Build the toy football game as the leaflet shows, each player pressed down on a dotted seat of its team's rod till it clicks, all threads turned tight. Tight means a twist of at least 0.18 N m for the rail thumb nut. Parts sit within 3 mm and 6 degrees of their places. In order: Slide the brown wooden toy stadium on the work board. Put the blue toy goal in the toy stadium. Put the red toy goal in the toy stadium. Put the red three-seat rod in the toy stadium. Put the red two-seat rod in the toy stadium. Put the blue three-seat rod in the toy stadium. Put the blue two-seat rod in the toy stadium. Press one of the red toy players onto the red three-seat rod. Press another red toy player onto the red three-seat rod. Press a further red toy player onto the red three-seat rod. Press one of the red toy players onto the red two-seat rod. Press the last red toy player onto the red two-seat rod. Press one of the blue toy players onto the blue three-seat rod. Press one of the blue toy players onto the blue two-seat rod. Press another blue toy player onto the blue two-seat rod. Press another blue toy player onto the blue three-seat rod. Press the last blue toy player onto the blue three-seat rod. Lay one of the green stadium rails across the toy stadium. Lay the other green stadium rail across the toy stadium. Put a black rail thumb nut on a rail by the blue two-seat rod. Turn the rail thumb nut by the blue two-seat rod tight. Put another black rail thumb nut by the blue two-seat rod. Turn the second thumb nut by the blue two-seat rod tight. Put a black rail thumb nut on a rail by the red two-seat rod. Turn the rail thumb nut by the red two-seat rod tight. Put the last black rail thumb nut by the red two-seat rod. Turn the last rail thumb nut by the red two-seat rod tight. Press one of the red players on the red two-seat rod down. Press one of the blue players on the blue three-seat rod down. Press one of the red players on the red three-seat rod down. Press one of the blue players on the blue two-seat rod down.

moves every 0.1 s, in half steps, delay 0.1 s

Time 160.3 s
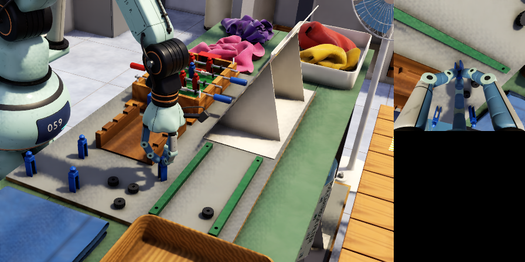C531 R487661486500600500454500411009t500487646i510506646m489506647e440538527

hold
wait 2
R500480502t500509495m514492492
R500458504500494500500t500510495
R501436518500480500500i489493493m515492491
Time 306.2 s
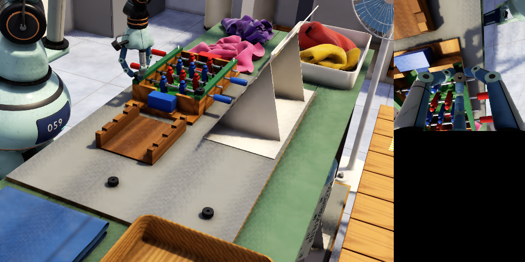C531 R463655587501600500469500595020t500483646i516508646m485509646e421519565

R500498502502612502500i484493492m513491492
R500498502500614500500t500512494i484492491m514491492
R500498502500616500500t500513494
R502498500502614500500
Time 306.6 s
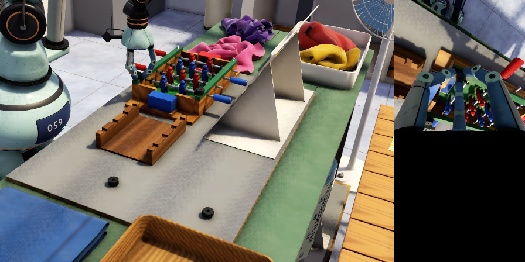C531 R463655587500600500551500586019t500483646i516508646m485509646e421519565

R502498500502614500500
R502498502502614500500
R502498500500614500500
R502498500500614500500
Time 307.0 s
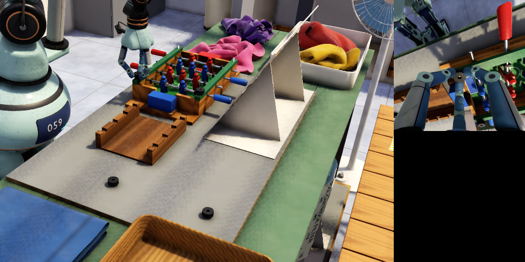C531 R463655587500600500598500517019t500483646i516508645m485509646e421519564

R502498500502612500500
R502498500502614500500
R502498500500614500500
R502498500500614500500
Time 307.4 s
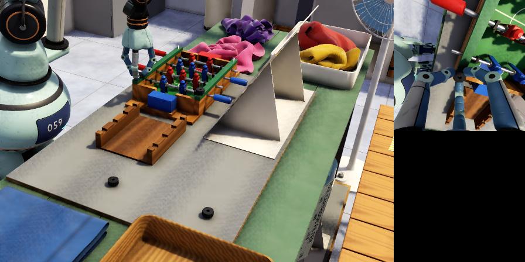C531 R463655587500600500578500438019t500483646i516508645m485509646e421519565

R502498500502616500500
R502498500502614500500
R502498500500616500500
R502498498500614500500
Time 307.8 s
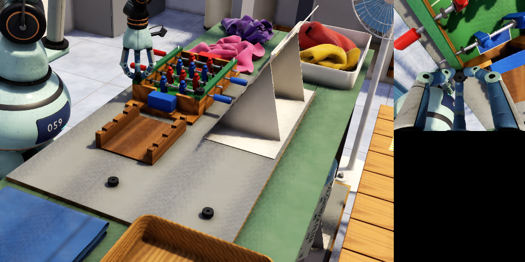C531 R463655587500600501504501400019t500483646i516508645m484509646e421519564

R502498498500614500500
R500498498500604500500i485493492
R500498500500566500500
hold
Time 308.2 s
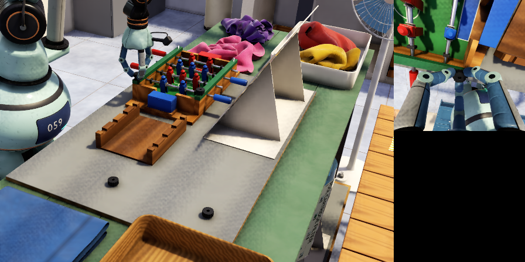C531 R463655587501600500432501427019t500483646i516508645m484509646e421519565

R500498498500504500500t500510495i488494494m511493494
Rt500508496i491495495m509494495
Rt500506497i493496497m507496497
R500498500500498500500t500502499i498499499m503499499
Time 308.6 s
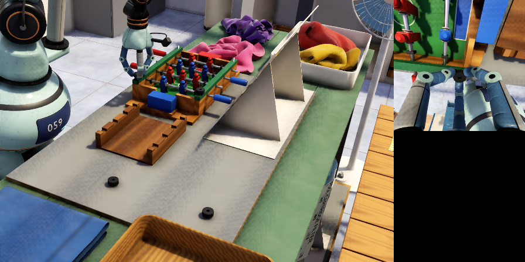C531 R463655587501600501428501430020t500483646i516509645m484509646e421519564

R500498500500492500500t500499500i501501500m500501500
R500498500500474500500t500497500i502502500m498501500
R500498498500452500500t500497500i503502500m497502500
R500500498498424500500
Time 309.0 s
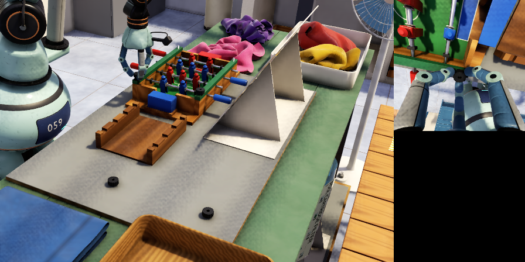C531 R463654587500600501444501417026t500480646i518511646m481510646e421518564

R500500500498398500500i501500500
R500500502500386500500t500498500i501500500
R500500500500384500500t500498500
R500500500500384500500t500498500i501501500
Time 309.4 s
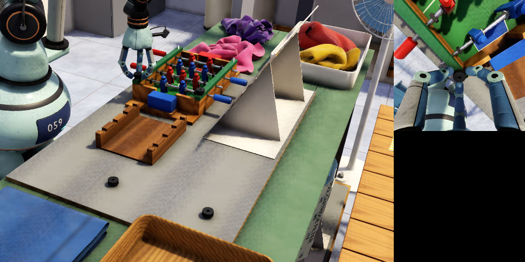C531 R463654587500600500509500400029t500478646i519511646m480511646e421519564

R500500500500384500500
R500500500500384498500m499501500
R500500500500384498500
R500500500498386500500
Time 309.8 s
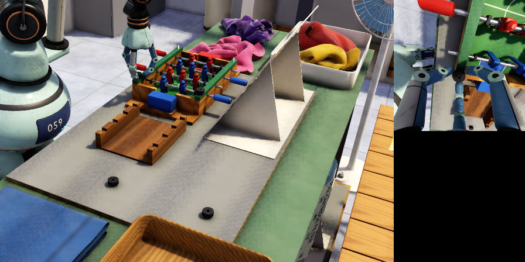C531 R463654587501600501582500443031t500476646i520512646m480512646e421518564

R500500500498386500500
R500500500500384500500
R500500500500386500500
R500500500498386500500
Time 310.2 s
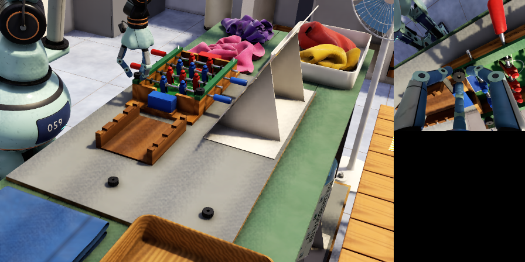C531 R463654587500600501597499525032t500476646i520512646m479512646e421518564

R500500500498384500500
R500500500500384500500
R500500500500384500500
R500500500500386498500
